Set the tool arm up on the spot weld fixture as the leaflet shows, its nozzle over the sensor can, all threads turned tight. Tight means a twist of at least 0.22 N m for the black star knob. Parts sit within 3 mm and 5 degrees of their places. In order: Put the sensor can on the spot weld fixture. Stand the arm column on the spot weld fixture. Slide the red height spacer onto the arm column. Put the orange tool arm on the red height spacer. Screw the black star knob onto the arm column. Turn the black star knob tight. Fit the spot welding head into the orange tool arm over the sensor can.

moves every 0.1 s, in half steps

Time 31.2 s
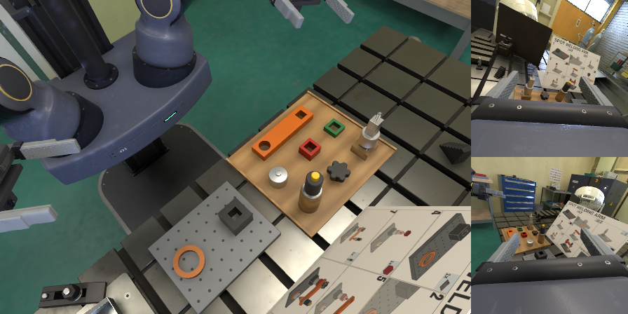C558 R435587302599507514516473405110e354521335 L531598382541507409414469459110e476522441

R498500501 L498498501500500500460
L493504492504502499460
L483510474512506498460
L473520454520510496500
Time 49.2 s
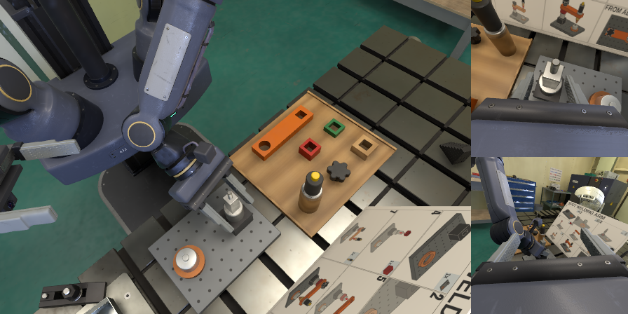C558 R435587302599507514516473405110e354521335 L487643307559569458442500419056e490546371

hold
hold
L492478507
L483456514
L479430526500504500500e496458547
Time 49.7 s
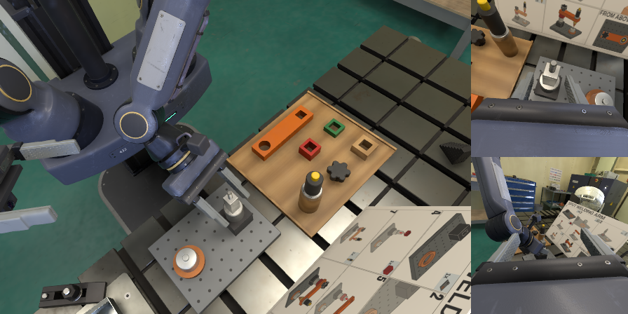C558 R435587302599507514516473405110e354521336 L484637309559569458442500419056e489543374

L478418536502506499504
L485414551502506499500
L491418564501508502500
L510432579501508502500
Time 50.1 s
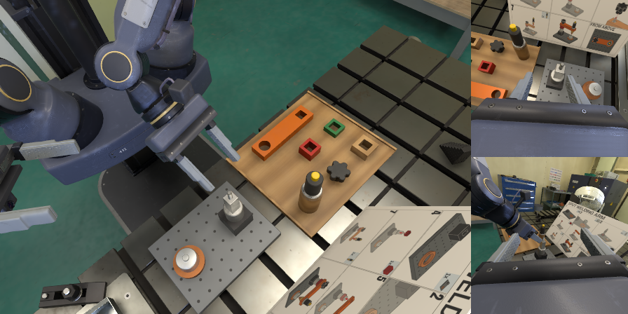C558 R435587302599507514516473405110e354521335 L482620320556570455437500422060e488532391

L526448588501506502500
L545470590500506500500
L559492588502508499500
L571516578502508499500
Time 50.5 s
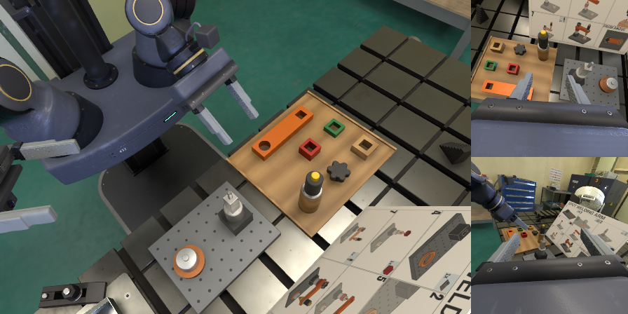C558 R435587302599507514516473405110e354521335 L492615338553570452433501426060e485524418

L575530564501506502500
L580544554501506502500
L582554545500508500500
L578562534500508500500
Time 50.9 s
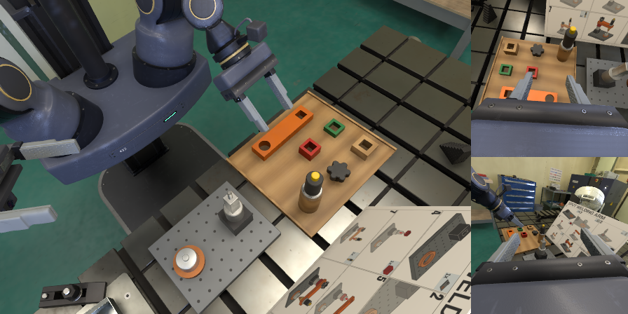C558 R435587302599507514516473405110e354521335 L509625349550570450429500429060e485524428

L574566523500508500500
L565562513500506500500
L550552505500504500500e563540488
L534540500500504500500
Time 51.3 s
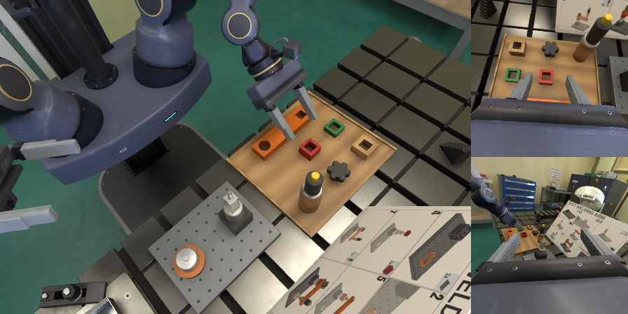C558 R435587302599507514516473405110e354521335 L521638351548571448426500432060e498531425

L520528498
L508512498
hold
hold
hold
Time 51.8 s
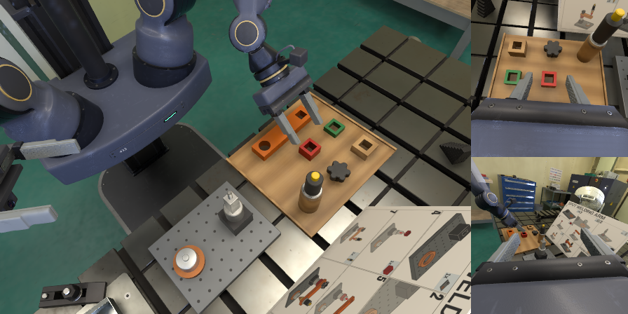C558 R435587302599507514516473405110e354521335 L523641350547571448426500433060e502534424

hold
hold
L498500501
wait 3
L505518494
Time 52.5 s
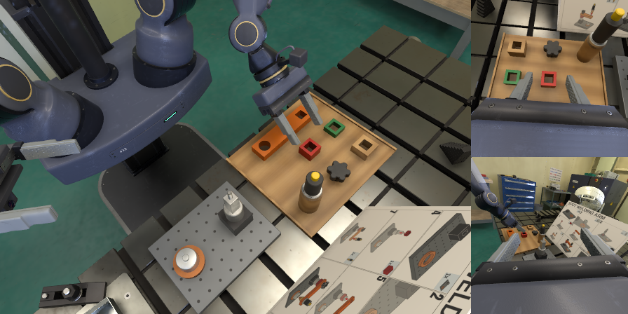C558 R435587302599507514516473405110e354521335 L523641350547571448426500433060e503534424

L509538489
L513548488
L511544488500500500487
L510534491
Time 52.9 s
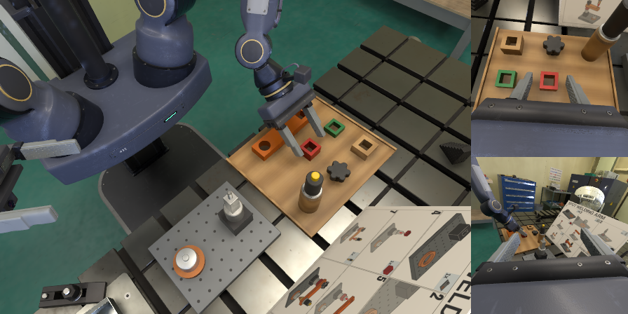C558 R435587302599507514516473405110e354521335 L525650347547571448426500433060e512543419

L506526492
L503514497
hold
hold
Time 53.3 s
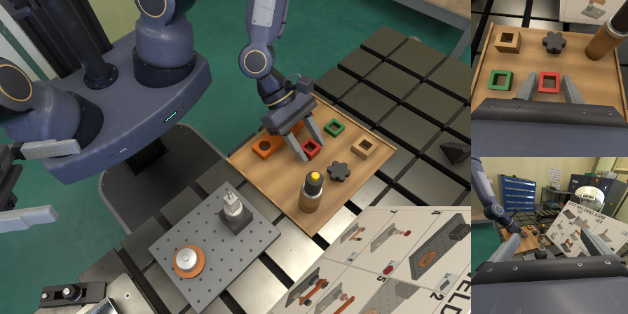C558 R435587302599507514516473405110e354521335 L526653346547571448426500433047e515547417

L498498501500500500460
L498498501500500500460
L498498501500500500466
hold
hold
